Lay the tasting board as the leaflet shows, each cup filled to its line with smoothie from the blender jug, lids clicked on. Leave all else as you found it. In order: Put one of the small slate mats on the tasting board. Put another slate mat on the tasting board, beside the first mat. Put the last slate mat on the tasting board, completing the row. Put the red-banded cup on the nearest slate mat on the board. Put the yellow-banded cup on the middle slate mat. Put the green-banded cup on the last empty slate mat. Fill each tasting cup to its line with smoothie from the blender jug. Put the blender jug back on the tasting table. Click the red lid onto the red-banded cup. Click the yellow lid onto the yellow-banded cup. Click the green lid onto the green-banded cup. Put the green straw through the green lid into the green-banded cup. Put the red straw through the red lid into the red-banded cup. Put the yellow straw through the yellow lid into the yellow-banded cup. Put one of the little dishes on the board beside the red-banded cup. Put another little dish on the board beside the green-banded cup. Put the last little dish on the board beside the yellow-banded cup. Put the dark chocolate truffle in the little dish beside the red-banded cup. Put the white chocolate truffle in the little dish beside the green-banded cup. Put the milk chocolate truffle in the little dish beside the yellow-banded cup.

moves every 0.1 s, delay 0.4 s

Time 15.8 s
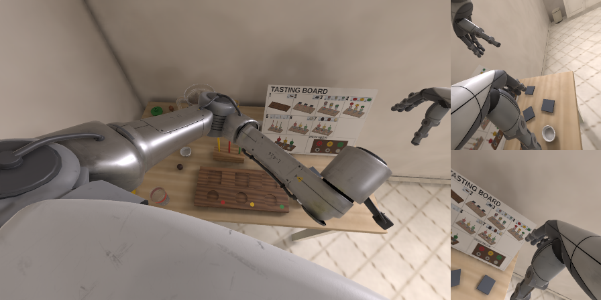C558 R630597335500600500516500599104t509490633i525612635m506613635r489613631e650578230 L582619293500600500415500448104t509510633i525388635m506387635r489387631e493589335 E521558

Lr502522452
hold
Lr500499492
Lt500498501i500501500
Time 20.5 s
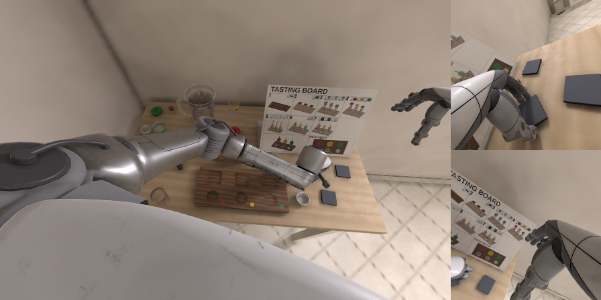C558 R630597335500600500516500599104t509490633i525612635m506613635r489613631e650578230 L596676331500600500414500449055t513485634i526414636m507414635r489456571e488605326 E521558

Lt503465490m500519495r500500497
Lt503469492i499517497m500516496r500499497
Lt502472492i499511498r500499497
Lt502471491m500513496r500499497
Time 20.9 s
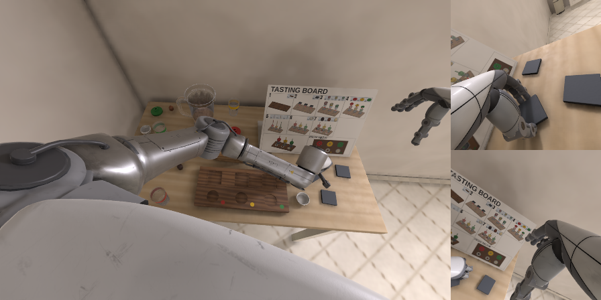C558 R631597335500600500516500599104t509490633i525612635m506613635r489613631e650578230 L597675331500600500414500449050t513481634i526416635m506416635r489456567e488604326 E521558

L498497499t502471491r500499497e502495503
L498485499t502471491i499512497e501489509
L490473498500503500500t502471491m499514496r500499499
L476466495500506500500t502471491r500499499
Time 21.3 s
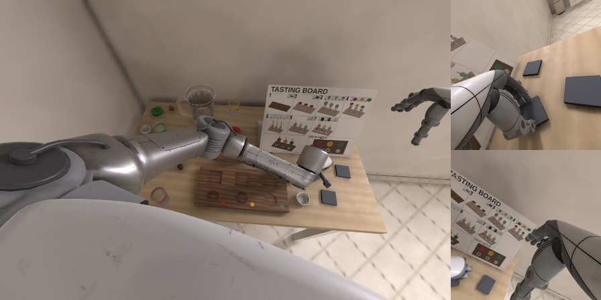C558 R631597335500600500516500599104t509490633i525612635m506613635r489613631e650578230 L597675331500600501414500449038t514475633i525423635m507419634r489455563e488604327 E521558

L462471493500511500500t502471491
L454480491499516501500t502471491
L451488490499519501500t502471491e458481526
L452491491499519501500t502471491e459478524
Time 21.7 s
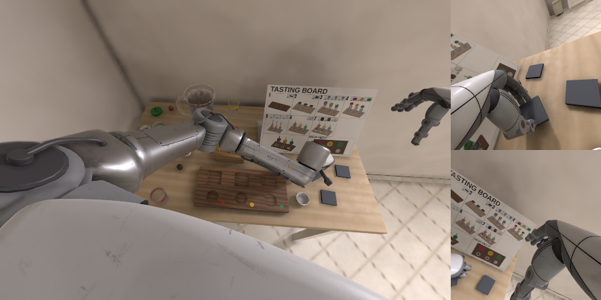C558 R630597335500600500516500599104t509490633i525612635m506613635r489613631e649578230 L593668330500600501413500451038t514475633i525422635m507419634r489454561e485601330 E521558

L453493491499519501500t502471491e461477521
L453495490499520501500t502471490e461475519
L452498490499519500500t502471490e463477515
L451503491499516501500t502471490
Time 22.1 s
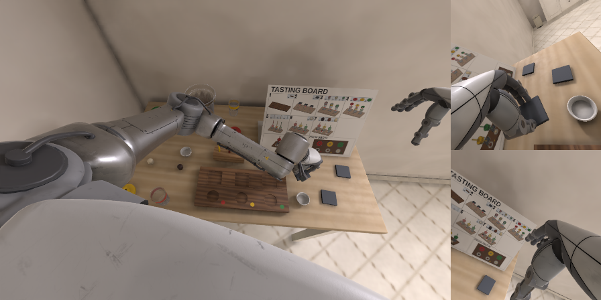C558 R631596335500600500516500599104t509490633i525612635m506613635r489613631e650578230 L576660327500600501404500472038t514475633i525422635m507419635r489453560e469596341 E521558

L460510492499511501500t502471490
L475517494t502471490
L487515497499502500500t502471490
L495507499t502471490
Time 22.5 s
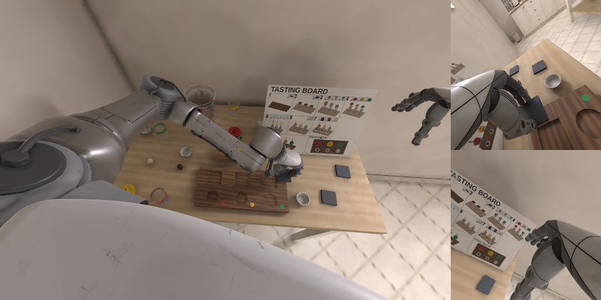C558 R631596335500600500516500599104t509490633i525612635m506613635r489613631e650578230 L556659323500600501400500499039t514475633i525422635m507419635r489453560e451587348 E521558

Lt502471490
L499499499500500501500t502471490
Lt502471490
L498499499t502471490
